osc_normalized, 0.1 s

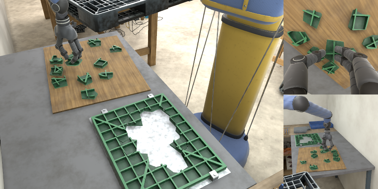R 684 -550 89, 0 0 -100, -30 95 0, 25, tips 0 -27 176, 15 20 178, -15 21 178. Base. Camera 1216 430 754, -55 -52 -65, -68 73 0

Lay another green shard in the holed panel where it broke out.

[0.019, 0.163, -0.001, -0.002, 0.007, -0.044, 0.86, 0.000, 0.000, 0.000, 0.000, 0.000, 0.000, 0.000, 0.000, 0.000, 0.000, 0.000, 0.000]
